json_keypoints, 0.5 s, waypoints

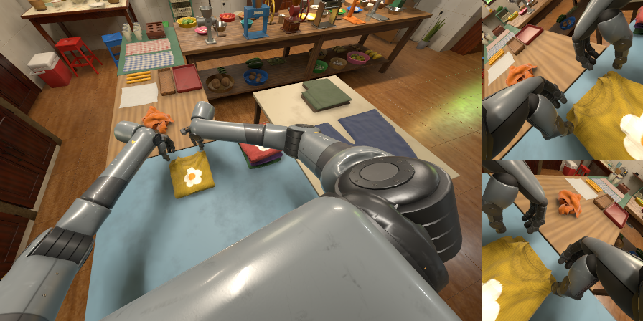R 641 -76 83, -22 7 -97, 96 17 -21, 40, tips 17 19 124, 26 75 125, 6 75 125, -15 75 121. L 651 64 81, -23 -1 -97, -89 40 21, 40, tips 17 -19 124, 26 -75 125, 6 -75 125, -15 -75 121. Base. Camera 112 -32 684, 49 -25 -83, -46 -89 0
{"right": {"points": [667.5, -84.0, 200.2, 612.1, -81.2, 89.7, 669.6, -71.0, 77.3], "thumb": [16.8, 18.9, 123.6], "index": [26.1, 75.1, 124.8], "middle": [5.6, 75.2, 124.5], "ring": [-15.1, 75.4, 121.3]}, "left": {"points": [679.0, 64.9, 198.2, 624.4, 75.5, 87.7, 677.9, 51.5, 75.2], "thumb": [16.6, -18.7, 123.5], "index": [26.1, -75.1, 124.7], "middle": [5.6, -75.1, 124.6], "ring": [-15.1, -75.4, 121.3]}, "base": [0.0, 0.0, 0.000]}

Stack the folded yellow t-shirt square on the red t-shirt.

{"right": {"points": [668.6, -56.7, 200.4, 613.3, -55.5, 89.8, 670.7, -42.6, 77.5], "thumb": [16.9, 18.7, 123.6], "index": [26.6, 75.3, 124.8], "middle": [5.6, 75.3, 124.5], "ring": [-15.6, 75.4, 121.3]}, "left": {"points": [674.0, 91.8, 197.7, 618.8, 100.0, 87.3, 673.6, 78.3, 74.7], "thumb": [16.7, -18.4, 123.5], "index": [26.5, -75.1, 124.7], "middle": [5.6, -75.2, 124.5], "ring": [-15.6, -75.4, 121.2]}, "base": [2.2, -0.1, -0.055]}
